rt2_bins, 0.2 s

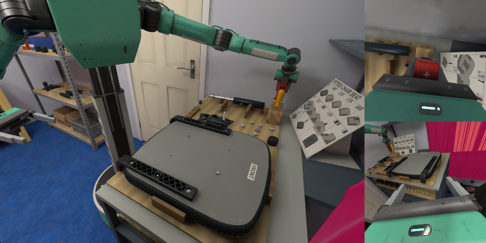R 292 -316 229, 63 73 -27, 76 -65 -1, 110. L 539 850 182, -13 32 -94, 94 35 -1, 42. Base. Camera 947 -195 523, -70 51 -51, 59 80 -1

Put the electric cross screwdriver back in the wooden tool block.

0 128 128 128 128 128 128 0 128 128 128 128 128 128 180 128 128 128
